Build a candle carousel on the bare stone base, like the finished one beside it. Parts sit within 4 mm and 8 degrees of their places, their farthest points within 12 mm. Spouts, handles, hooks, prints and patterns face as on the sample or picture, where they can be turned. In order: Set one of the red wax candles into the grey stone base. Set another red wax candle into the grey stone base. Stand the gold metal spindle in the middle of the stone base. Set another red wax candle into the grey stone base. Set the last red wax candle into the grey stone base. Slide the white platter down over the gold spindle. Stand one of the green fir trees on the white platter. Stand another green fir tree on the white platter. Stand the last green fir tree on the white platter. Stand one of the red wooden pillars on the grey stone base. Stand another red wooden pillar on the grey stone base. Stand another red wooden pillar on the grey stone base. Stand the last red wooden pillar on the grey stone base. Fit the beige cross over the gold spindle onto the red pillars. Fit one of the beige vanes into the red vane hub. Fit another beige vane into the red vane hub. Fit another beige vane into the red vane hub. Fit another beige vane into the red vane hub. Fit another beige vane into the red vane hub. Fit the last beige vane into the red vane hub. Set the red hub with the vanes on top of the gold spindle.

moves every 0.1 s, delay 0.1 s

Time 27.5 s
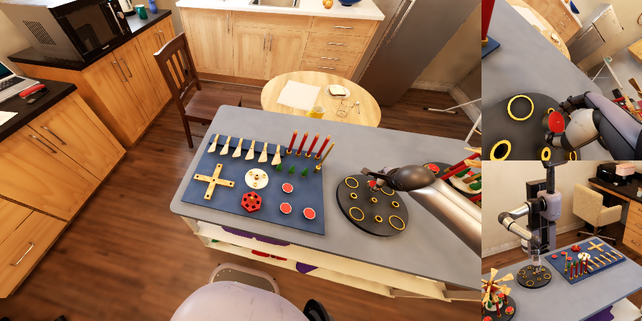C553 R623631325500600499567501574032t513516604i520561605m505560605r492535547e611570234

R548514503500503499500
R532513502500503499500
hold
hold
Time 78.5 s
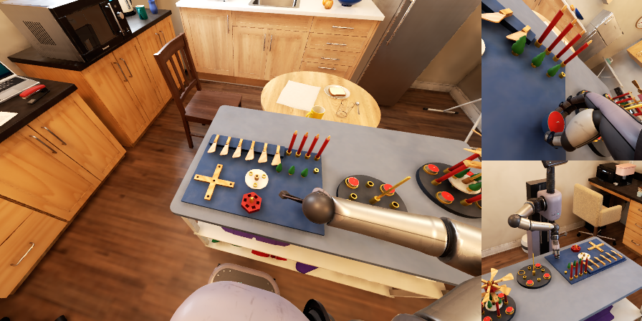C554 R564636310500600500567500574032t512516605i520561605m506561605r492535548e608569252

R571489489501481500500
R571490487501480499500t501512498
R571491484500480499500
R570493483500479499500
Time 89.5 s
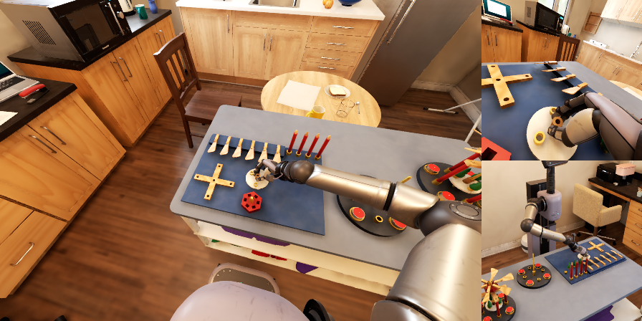C554 R519639340451587491481499598010t513526604i520547605m505550605r492535548e596574274

R525479491500500499500
R541474486500500498500
R553469483500500498500
R558467481500500498500e527486448
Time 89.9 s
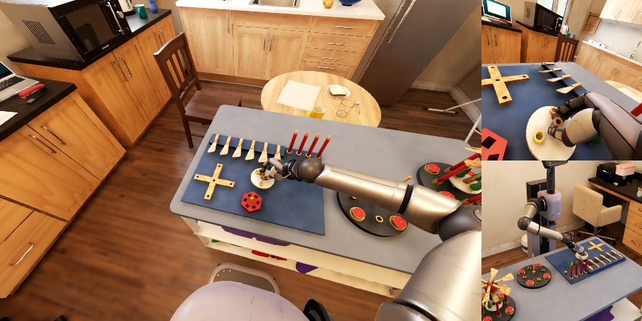C554 R526634338452587491481500598010t513526604i520547606m505550605r491536547e601570268

R559465481500500498500e524494445
R559464482500500498500
R559463482500500498500
R559462483500499497500
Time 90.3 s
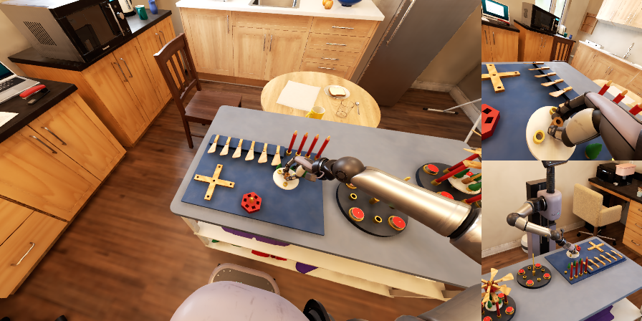C553 R546624332454588491481500598010t513526604i520547606m505550605r491536547e608567251

R559462484
R560462485500499497500
R560462485
R560462486501500498500
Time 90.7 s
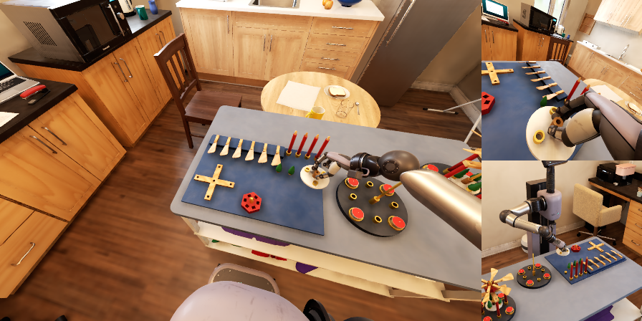C553 R566612326456590491481500598009t513526604i520547606m505550605r491536547e611566236

R561464486501500498500
R562465487501500497500
R563468487
R564471487500500498500
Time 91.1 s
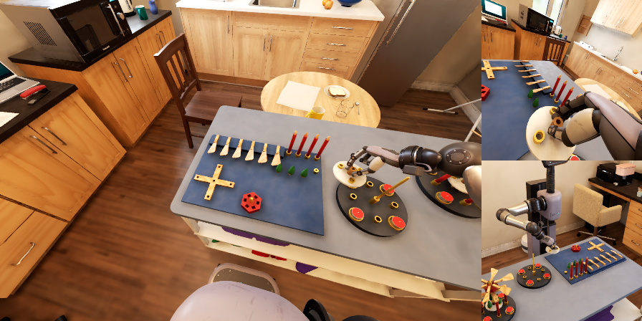C553 R587600322458591493481499598009t513526604i520547606m505550605r491536547e611566229

R566478487500500498500
R566485488500500497500
R557496490
R543504492
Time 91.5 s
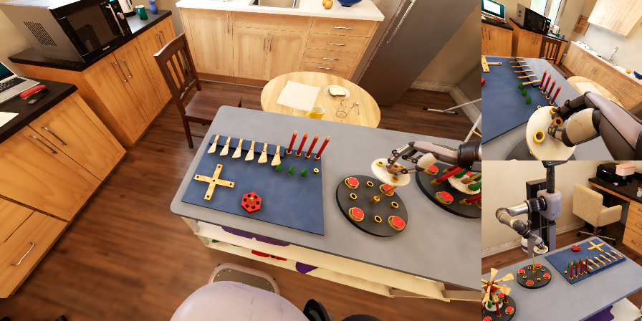C553 R609592317460592493481499598009t513526604i520547606m505550605r491536547e611565228

R525506495
R511504497500500499500
hold
hold
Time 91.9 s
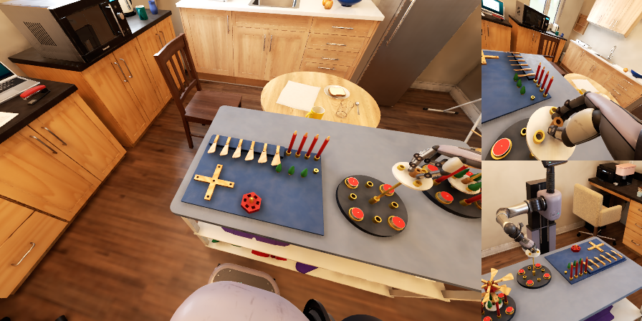C553 R621593315461592493481500598009t513526604i520547606m505550605r491536547e611564230

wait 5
R499499500
hold
hold
hold
R498499500501499500500
R497500500503496501500
R497502500504495502500
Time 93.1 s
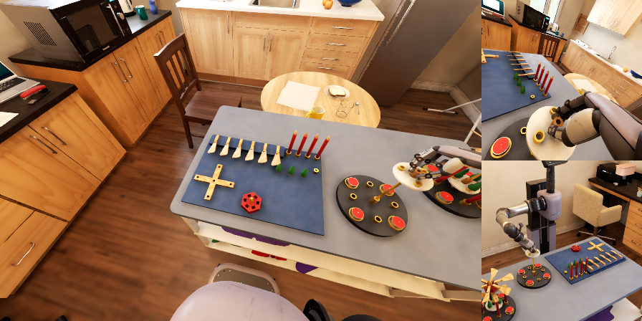C553 R621594315462592493480499598009t513526604i520547606m505550605r491536547e611564230

R497504500
R498505500
R498506500
R499507500t500515495
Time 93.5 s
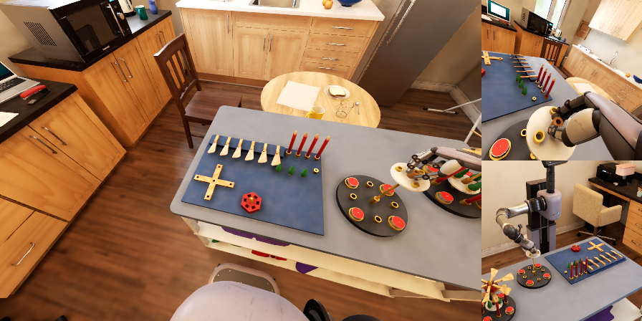C553 R620595315460592494477496597009t513526604i520547606m505550605r491536547e611565230

R499507500
R499506500
hold
hold
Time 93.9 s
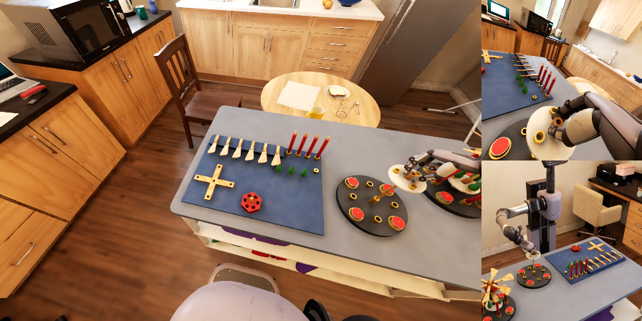C553 R620598315460592494477496597009t512526604i520547605m505550605r491536547e611565230

hold
R499510500
R499522499
R499535499
R499542499
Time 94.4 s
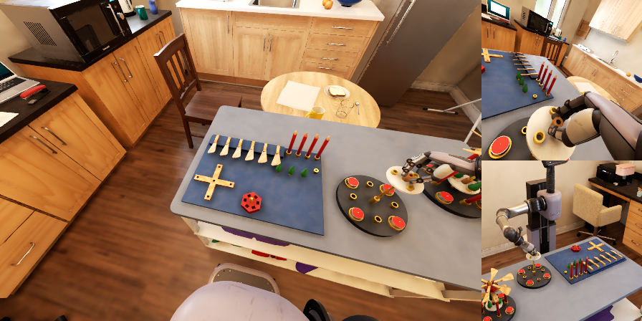C553 R620601315460592494477496597009t512526604i520547605m505550605r491536547e611566230

R499548500e501510503
R499553500e501511505
R499552500e500510508
R499547500e499508509
